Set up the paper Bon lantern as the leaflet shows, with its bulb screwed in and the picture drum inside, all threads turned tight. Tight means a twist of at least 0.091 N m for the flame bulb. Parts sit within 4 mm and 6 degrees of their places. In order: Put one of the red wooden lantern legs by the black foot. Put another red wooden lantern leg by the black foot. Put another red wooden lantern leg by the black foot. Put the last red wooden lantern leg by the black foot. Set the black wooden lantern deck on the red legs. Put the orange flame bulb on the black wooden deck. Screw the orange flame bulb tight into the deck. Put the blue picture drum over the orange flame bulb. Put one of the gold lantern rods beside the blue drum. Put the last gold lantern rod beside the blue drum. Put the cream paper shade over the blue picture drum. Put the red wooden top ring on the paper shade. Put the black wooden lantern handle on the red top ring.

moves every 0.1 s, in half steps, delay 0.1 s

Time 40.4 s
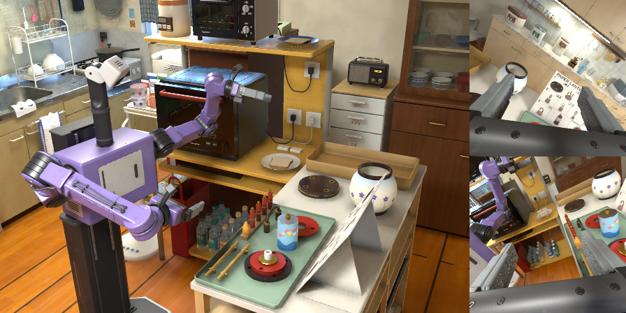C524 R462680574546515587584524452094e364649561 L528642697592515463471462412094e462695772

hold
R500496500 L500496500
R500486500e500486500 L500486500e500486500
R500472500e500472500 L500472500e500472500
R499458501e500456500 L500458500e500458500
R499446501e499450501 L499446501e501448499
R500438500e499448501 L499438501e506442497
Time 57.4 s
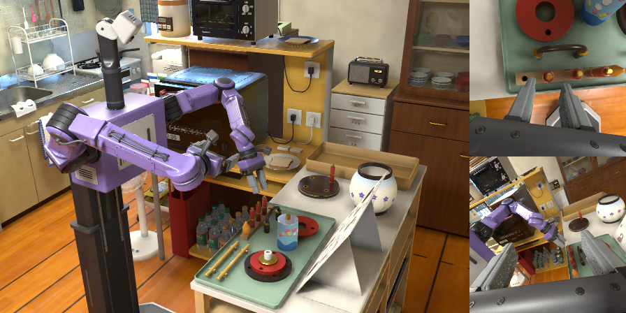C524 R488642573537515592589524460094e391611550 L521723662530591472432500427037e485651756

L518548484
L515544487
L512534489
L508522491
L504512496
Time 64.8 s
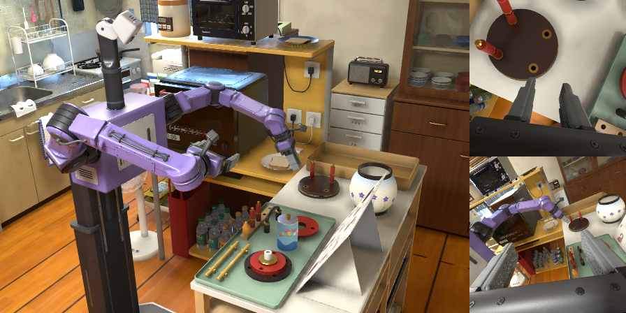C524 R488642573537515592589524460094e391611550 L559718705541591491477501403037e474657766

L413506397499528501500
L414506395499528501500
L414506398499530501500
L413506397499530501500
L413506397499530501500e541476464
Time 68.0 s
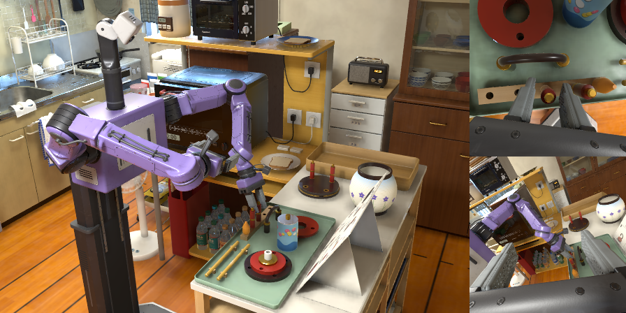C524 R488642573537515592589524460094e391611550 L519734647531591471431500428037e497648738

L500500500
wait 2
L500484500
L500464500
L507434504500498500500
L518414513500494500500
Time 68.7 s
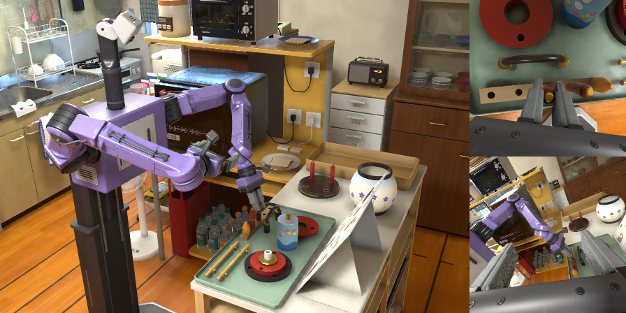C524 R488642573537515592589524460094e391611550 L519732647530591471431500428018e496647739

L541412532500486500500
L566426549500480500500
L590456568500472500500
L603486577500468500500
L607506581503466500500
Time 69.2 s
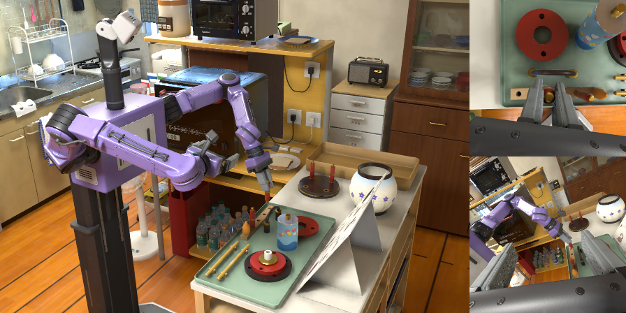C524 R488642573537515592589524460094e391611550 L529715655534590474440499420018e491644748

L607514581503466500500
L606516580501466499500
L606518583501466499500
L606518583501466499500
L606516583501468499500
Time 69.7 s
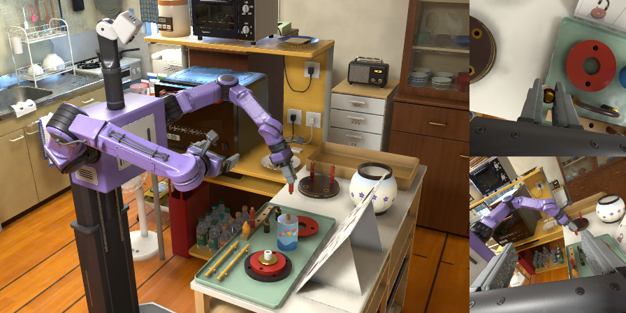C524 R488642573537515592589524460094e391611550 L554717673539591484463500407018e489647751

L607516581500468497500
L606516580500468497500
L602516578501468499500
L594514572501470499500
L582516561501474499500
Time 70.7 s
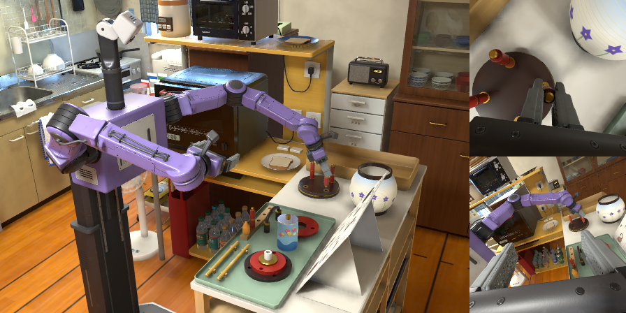C524 R488642573537516592589524460094e391611550 L591726702542591500502500400018e497649738

hold
hold
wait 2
L497504500
L497508500
L497512500
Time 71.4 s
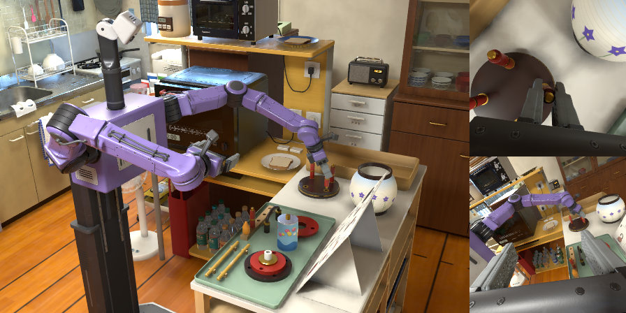C524 R488642573537515592589524460094e391611550 L591727702542591501502500400018e497650738

L500512500
L500512500
L500514500
L499514499
L499512499
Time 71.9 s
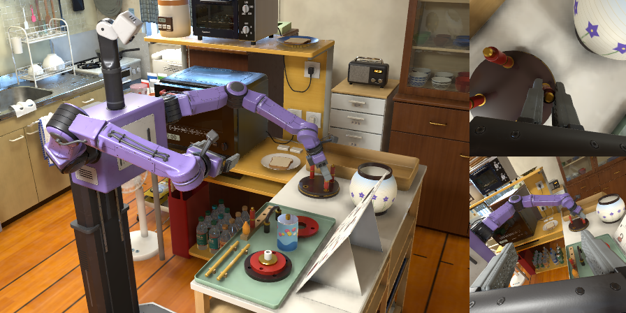C524 R488642573537515592589524460094e391611550 L591730702542591501502500400018e498651737

L500510500
L500510500
L500508500
hold
hold
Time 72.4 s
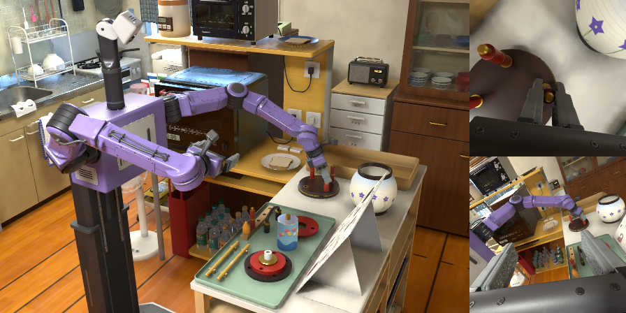C524 R488642573537515592589524460094e391611550 L591733702542591501502500400018e498651736

L500502500499500501516
hold
L500502500
hold
L497490500
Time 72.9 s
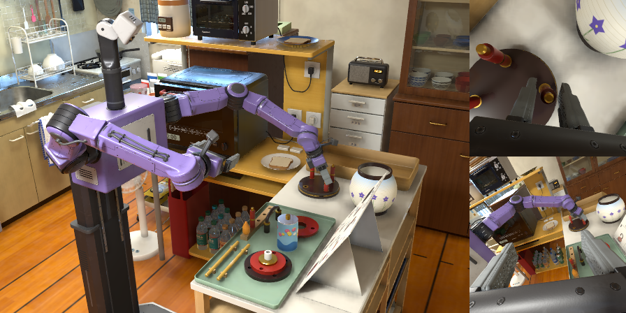C524 R488642573537515592589524460094e391611550 L591733702542591501502500400034e498652736

L499476501
L500450500
L499426499
L479422484500506500503
L447442460501514501500e478486539
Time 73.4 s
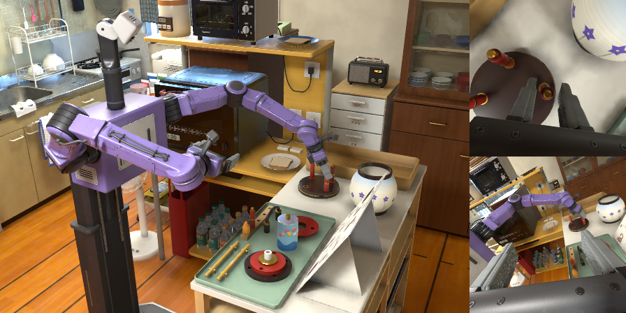C524 R488642573537515592589524460094e391611550 L591725702542591501502499400034e497649738

L418472436501522501500e475492542
L401492424501526501500
L396502422500528503500
L394506420500530503500
L394506420500530503500
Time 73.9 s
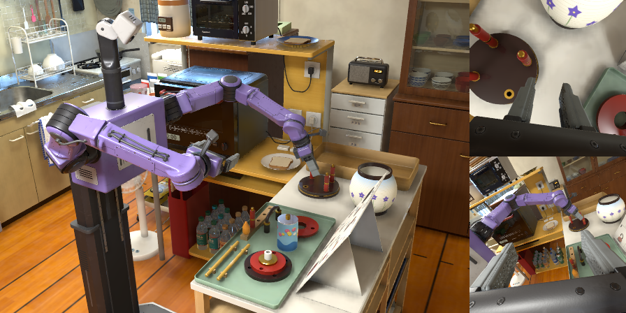C524 R488642573537515592589524460094e391611550 L574718689542591495486500401037e492646747

L393506419500530503500
L393506419502528504500
L393506419502528504500
L393506419500530503500
L393506422500530503500
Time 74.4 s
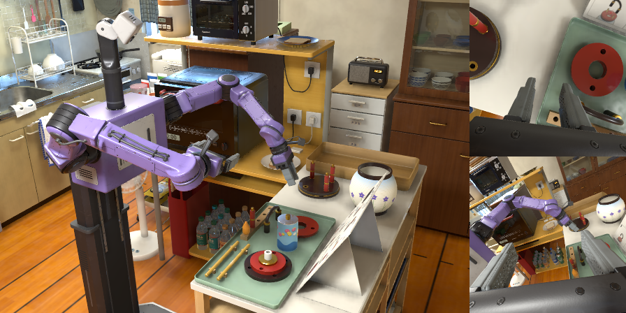C524 R488642573537515592589524460094e391611550 L553719673538591487467501406037e490646749

L393504422500530503500
L393504422500530503500
L396504422500528503500
L400506426500526503500
L412504434500524503500e522494458
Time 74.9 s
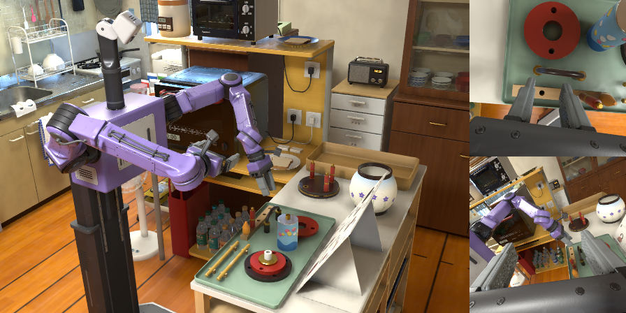C524 R488642573537515592589524460094e391611550 L528720655533592479446501416037e494643743

L425504446500522503500e518496462
L441502458499516501500
L459502471499512501500
L475500483
L488500492
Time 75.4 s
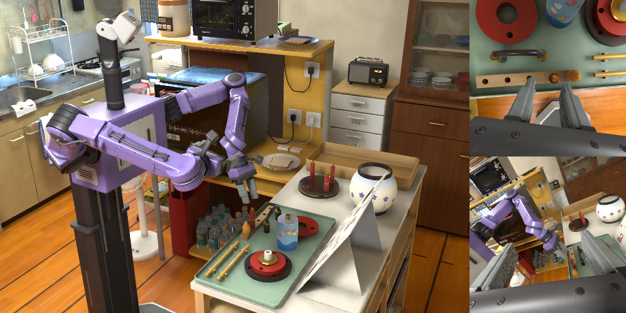C524 R488642573537515592589524460094e391611550 L510721641528592474432500426037e498641734

hold
hold
hold
L503512497
L507524493
L512538489
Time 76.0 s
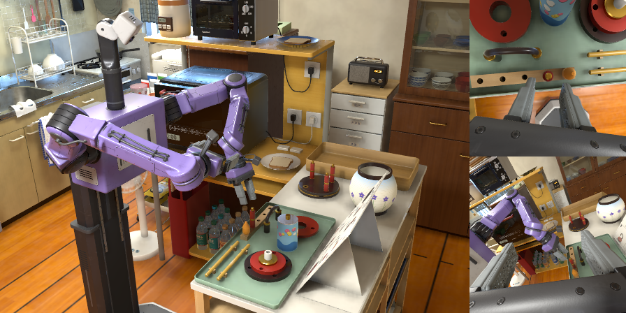C524 R488642573537515592589524460094e391611550 L509721640527593474431500427037e498641733

L516546485
L515550487500502500500
L514546488
L511534491
L507524493499500499500
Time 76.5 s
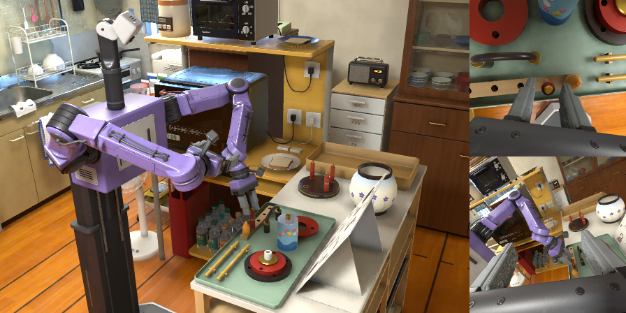C524 R488642573537515592589524460094e391611550 L512731637527593474431500428037e501645727

L504512496
hold
hold
hold
L499500501500500500463
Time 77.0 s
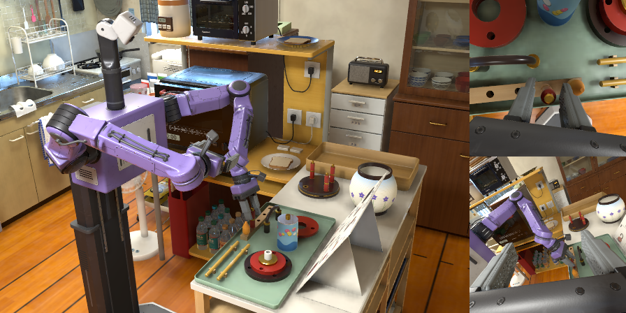C524 R488642573537515592589524460094e391611550 L513734636527592474431500428037e501646725

hold
L500500500
hold
hold
hold
L500484500
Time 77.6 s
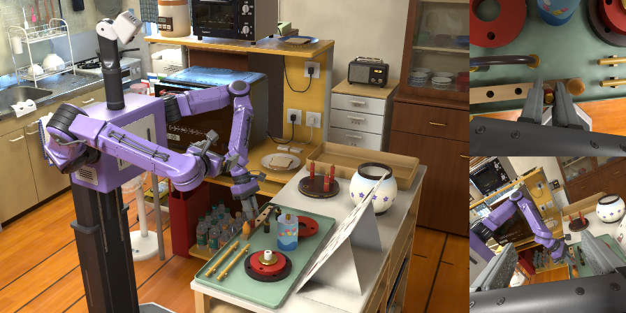C524 R488642573537515592589524460094e391611550 L513734636527592474431500428018e501646725

L502466504
L514444518500494500500
L527436538500488500500
L551450565500480500500
L570474590500474500500
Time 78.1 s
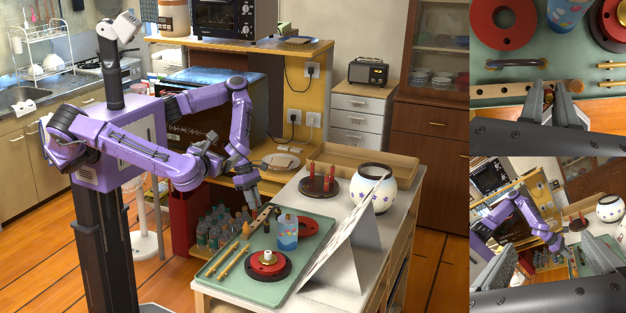C524 R488642573537515592589524460094e391611550 L515726639528592474433500426018e499643731

L580492602501470501500
L583496608501468501500
L585496606501468499500
L582496606501468499500
L582494606501468499500
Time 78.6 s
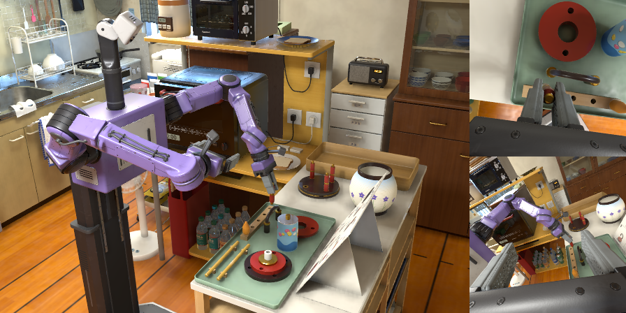C524 R488642573537515592589524460094e391611550 L534722663533592482454499411018e491646748

L582494606501468499500
L585496606501466499500
L585496606503466500500
L582496606501468501500
L582494606500468500500
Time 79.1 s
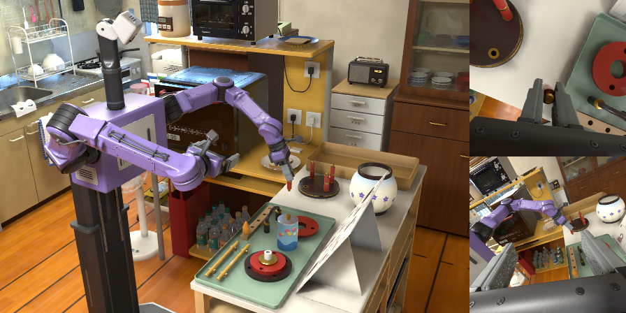C524 R488642573537515592589524460094e391611550 L553721687537593491478500403018e484650757

L577496602501470499500
L573498595501472499500
L558514576501476499500
L544530556501482499500
L524538530
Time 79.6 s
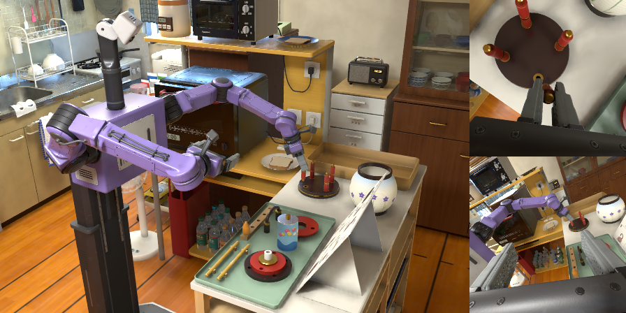C524 R488642573537516592589524460094e391611550 L569722709538593499499499400018e483651759

L512532514
L503520503
hold
hold
hold
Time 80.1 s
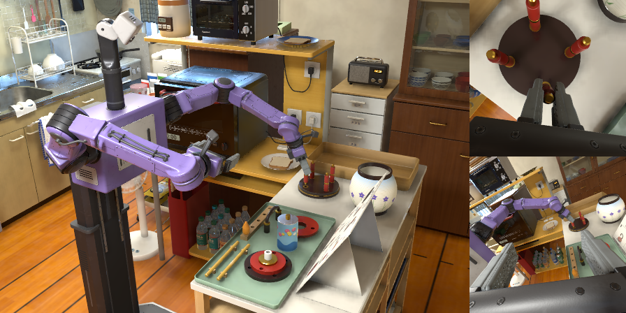C524 R488642573537515592589524460094e391611550 L571727712538592501502500400018e484651757

hold
L499504499
L499508499
L499512499
L500512500
L500512500499498501500
L500512500
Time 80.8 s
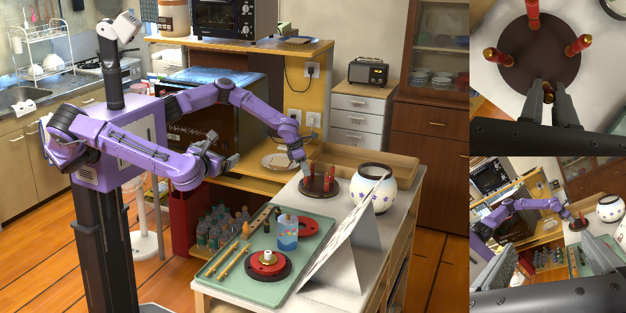C524 R488642573537515592589524460094e391611550 L571729711538592501502500400018e485651756

L499512499
L500512500
L499516499
L500512500
L500508500
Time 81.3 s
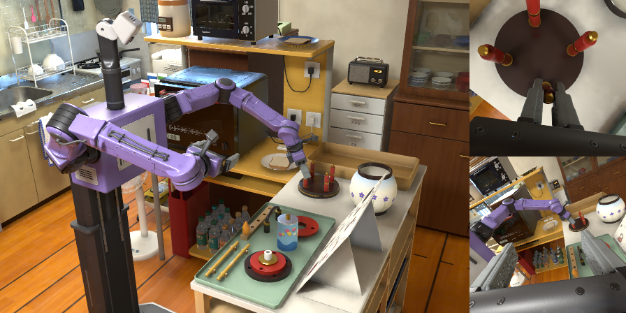C524 R488642573537516592589524460094e391611550 L571732711538593501502500400018e486651756

hold
hold
hold
L500502500500500500516
hold
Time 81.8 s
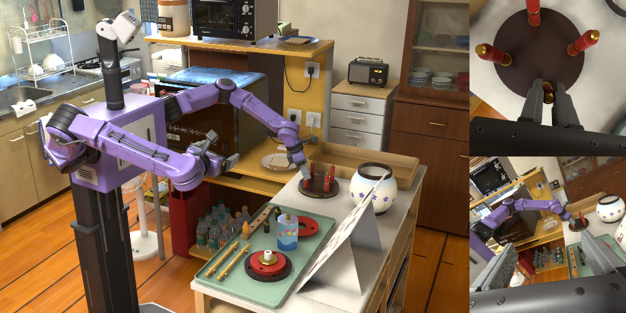C524 R488642573537515592589524460094e391611550 L571733711538593501502500400018e486651755

hold
hold
L499496499
L500484500
L500466500
L500440500
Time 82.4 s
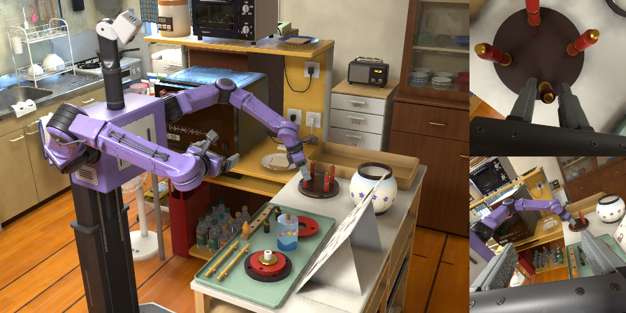C524 R488642573537515592589524460094e391611550 L571732711538592501502500400034e486651756

L495422493500502500510
L483428463500504500500
L468450428500508500500
L458474397501512499500
L455490386500514497500e523488475
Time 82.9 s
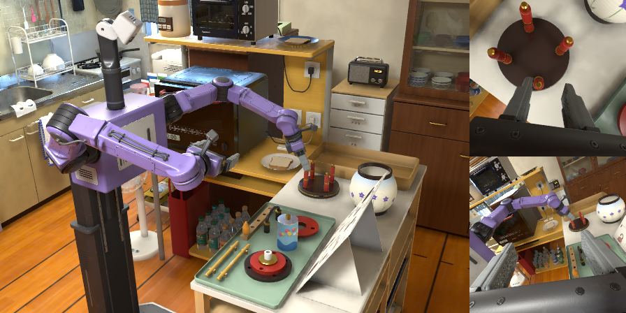C524 R488641573537516592589524460094e391611550 L569719708538592500501499400044e484650758

L453496382500514497500e528486466
L450500382499514499500e531484460
L450496382499514499500e534476450
L449498384499514499500
L452498383499514499500
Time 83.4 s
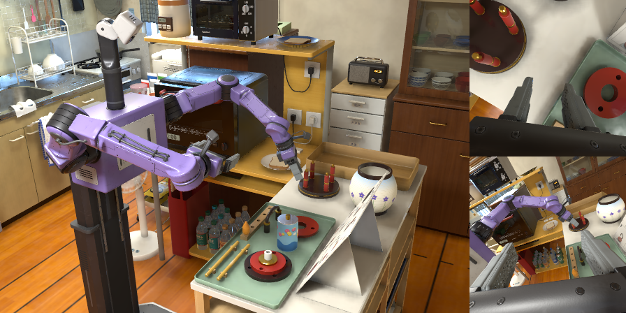C524 R488642573537516592589524460094e391611550 L558717679540592495489500401044e490646749

L450498382499514499500
L452496383500514497500
L449498384500514497500
L450496385497514497500
L449498384497516497500
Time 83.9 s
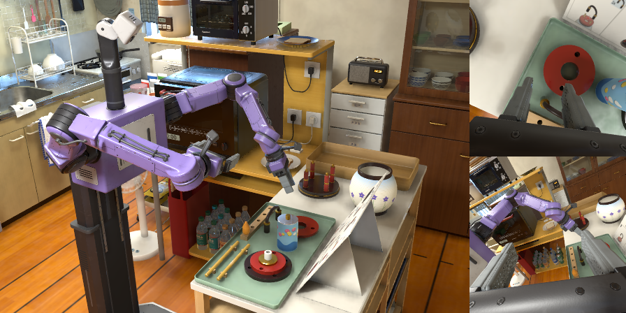C524 R488642573537516592589524460094e391611550 L547716652541591491479500402044e498640733

L452496383497516497500
L450498382500514497500
L450496382499514499500
L450498382499514499500
L452496383497514497500
